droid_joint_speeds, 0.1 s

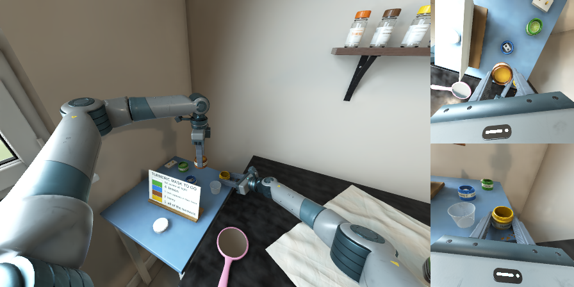R joints 67 -7 -93 42 -27 25 -87, 735 313 18, 20 92 -34, 98 -21 0, 56. L joints 105 54 -104 94 99 -89 156, 623 386 181, -1 0 -100, 89 45 -1, 56. Torso joints 617. Base. Camera 135 46 617, 76 41 -51, 48 -88 0

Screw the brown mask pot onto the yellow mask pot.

[0.00, 0.00, 0.00, 0.00, 0.00, 0.00, 0.00, 0.64, -0.28, -0.47, 0.04, -0.64, -0.04, 0.16, 0.04, 0.64, 0.000, 0.000, 0.000, 0.00]
